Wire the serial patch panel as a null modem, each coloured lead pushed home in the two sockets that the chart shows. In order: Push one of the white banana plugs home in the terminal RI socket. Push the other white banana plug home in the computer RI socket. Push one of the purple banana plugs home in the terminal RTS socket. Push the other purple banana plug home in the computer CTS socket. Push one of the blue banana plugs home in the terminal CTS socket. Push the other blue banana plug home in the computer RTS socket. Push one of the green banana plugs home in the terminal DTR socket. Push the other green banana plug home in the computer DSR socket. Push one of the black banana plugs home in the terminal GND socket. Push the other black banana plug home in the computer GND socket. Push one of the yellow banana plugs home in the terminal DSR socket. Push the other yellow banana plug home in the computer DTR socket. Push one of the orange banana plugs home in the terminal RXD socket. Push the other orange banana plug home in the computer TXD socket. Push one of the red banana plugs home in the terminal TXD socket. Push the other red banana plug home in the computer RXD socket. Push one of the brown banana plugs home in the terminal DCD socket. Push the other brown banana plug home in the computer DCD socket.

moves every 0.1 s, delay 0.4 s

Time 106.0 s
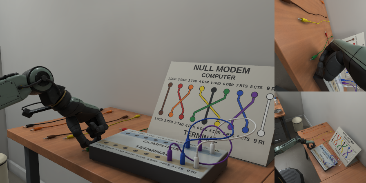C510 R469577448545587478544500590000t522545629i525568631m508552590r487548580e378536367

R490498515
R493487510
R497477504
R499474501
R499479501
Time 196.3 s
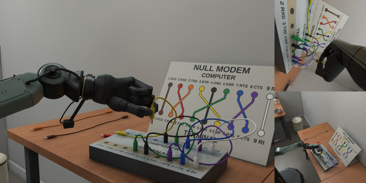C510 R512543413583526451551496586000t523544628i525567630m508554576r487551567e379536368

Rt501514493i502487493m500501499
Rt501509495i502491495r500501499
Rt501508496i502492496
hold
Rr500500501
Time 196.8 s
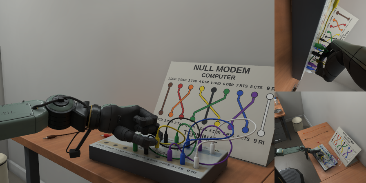C510 R515559414583526451551496586000t523544628i525566630m508554576r487551567e380536369

hold
hold
hold
hold
hold
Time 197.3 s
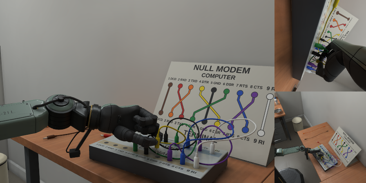C510 R515559414583526452551497586000t522544629i526566631m508555575r487552566e380536369

R501504501499500498500
R502508503498500496500
R501508503498500497500
R500507502
R500506500
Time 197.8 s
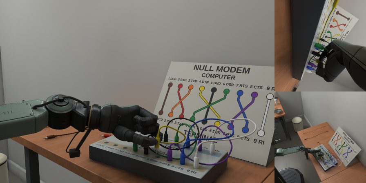C510 R515559414583526452551497586000t522544629i526567631m508555575r487552567e380536369

Rt502510495i501490495
Rt503512494i501488493
Rt503514493i502487492m500499500
Rt504515492i503485491
R499502499t505518490i504483489
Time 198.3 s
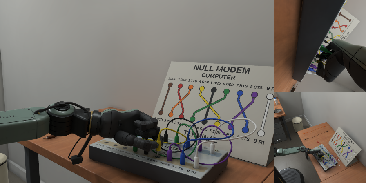C510 R516562415584522451551496586000t521544629i526567631m508555575r487552567e382536370

R499497499
R500493500
R500493500
Rt503514493i503487493
Rt502510495i502491495m500501499r500500499
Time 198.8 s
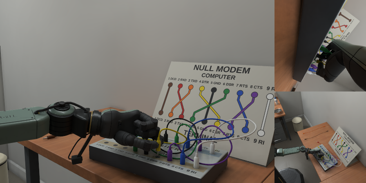C510 R516562415584522451551496586000t521544629i525566631m508554576r487552567e381536370

Rt502508496i501492496
Rt502509496
Rm500500501
hold
R500500500500500499500
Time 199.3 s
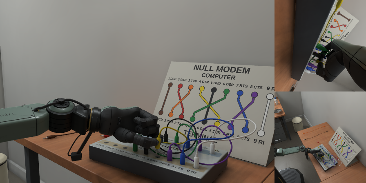C510 R516560414584522451551497586000t521544629i528566631m508554575r487552567e381536369

R500502499501500497500
R499504499502500495500
R499507499502500496500
R499508500
Rt502511494i501490494m500499500r500500501
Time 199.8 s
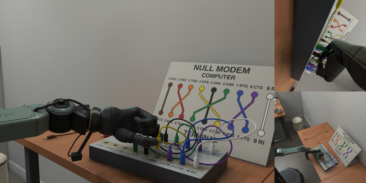C510 R516560414584521451551496586000t521544629i525566631m508555575r487552566e381536369

R499503500t503513493i502488493
Rt503515492i502487492
Rt504516491i503485491
Rt504518490i500484490
Rt504518490i498483489
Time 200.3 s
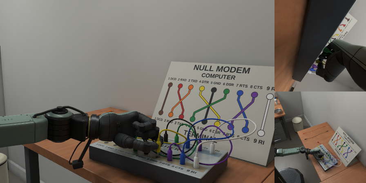C510 R516562414585518451551491586000t521544629i525566631m508555576r487552566e381536369

Ri503482488
hold
hold
R499496500
R499490500
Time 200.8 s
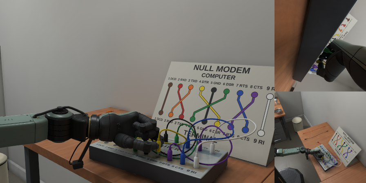C510 R516562414585519451551491586000t520544629i524567632m508554576r487552567e381536369

R500492500
R500496500t505516492i504484490m500500499
Rt504512495i503488493r500500499
Rt503509496i502490494
hold
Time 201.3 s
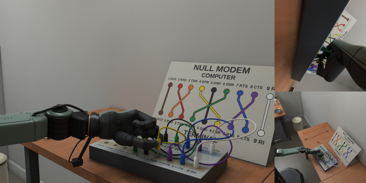C510 R516560414585519451551492586000t520544629i524567632m508554576r487552567e380536369

hold
hold
R500504500
R499508500500501501500
R499509500
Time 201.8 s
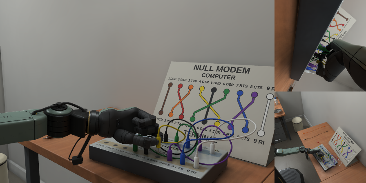C510 R516559414585518451551492586000t520544629i525567632m508554575r487552566e380536369

R500507500
R500505500t503511495i502489494r500500501
Rt504513494i503487493
Rt504514492i503486491
Rt505516492i503484490
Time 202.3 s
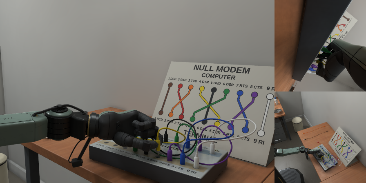C510 R515562414585519451552492585000t520544629i524567632m508554575r487552566e381536369

R499504499t505517490i501483488
R499503499t505519489i502481487
R499497499
R499492499
R500492500
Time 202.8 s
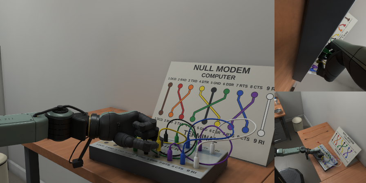C510 R516562415585519451552492585000t519544629i526567632m508554575r487552567e381536369

R500496500t505515492i503485490
Rt504511494i502489493r500500499
Rt504509495i502490494
hold
R500501500501502502500
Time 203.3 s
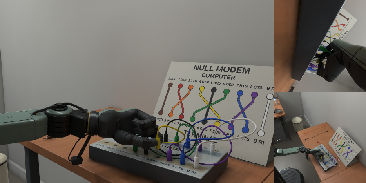C510 R515560414585519451552492585000t519545629i525566632m508554575r487552567e381536369

R501503501501503504500
R501504502500503505500
R500505502500503505500
R500506501
R500507500500501501500
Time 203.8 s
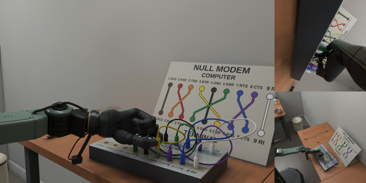C510 R515560414584521450553492585000t520544629i525566632m508554575r487552566e381536369

Rt503511495i501490494r500500501
Rt504512494i502488493m500500501
Rt504514493i503486492
Rt504516492i503485491
Rt505518491i504482489
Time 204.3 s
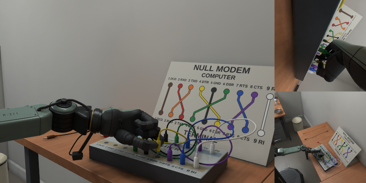C510 R516562415580525446557495582000t520544629i525566632m508554575r487552566e383536371

R500501498t505519490i504481488
R500497497
hold
R500498499t505517490i504483489m500500499
Rt504513493i503487492r500500499
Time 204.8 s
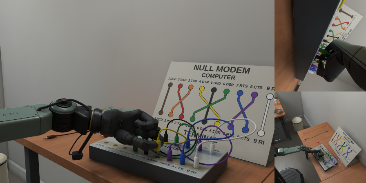C510 R515563415580526446557495582000t519545629i525566632m508554576r487552567e383536371

Rt503510495i502490494
R500501500
R500502499
R499503499r500500501
R499504499
